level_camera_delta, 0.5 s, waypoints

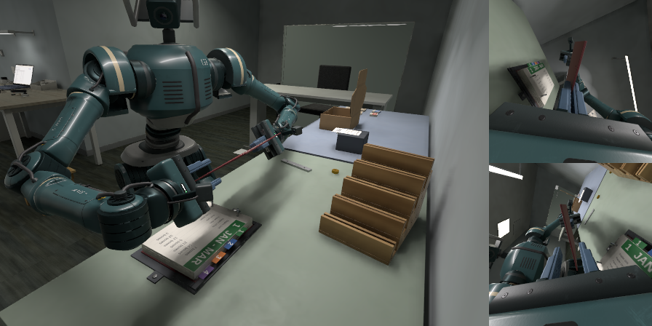R -68 234 496, 44 7 90, 50 81 -31, 33. L 34 249 704, -44 -7 -90, -50 -81 30, 3. Base. Camera 410, 1 39 92, 100 -1 0

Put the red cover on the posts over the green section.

R522504545500500500493 L500500500500500500498 B500500500
